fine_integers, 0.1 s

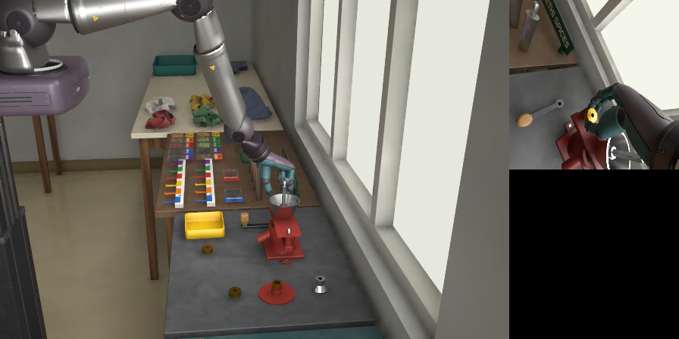R 628 106 125, 10 -17 -98, 86 51 0, 23, tips 15 27 124, 24 65 125, 6 64 125, -10 41 57, -22 42 51. Base. Camera 423 -1216 751, 10 92 -38, 99 -10 0
62826,10621,12466,14728,25730,-1541,2251,1512,2705,12407,2403,6465,12532,606,6447,12510,-1023,4146,5689,-2170,4158,5118,0,0,0

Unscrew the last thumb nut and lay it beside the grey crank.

62779,10584,12866,11708,27187,-1139,753,1616,3785,12120,2287,5777,12350,625,5879,12319,-1049,4152,5694,-2104,4078,5165,-14,5,-3
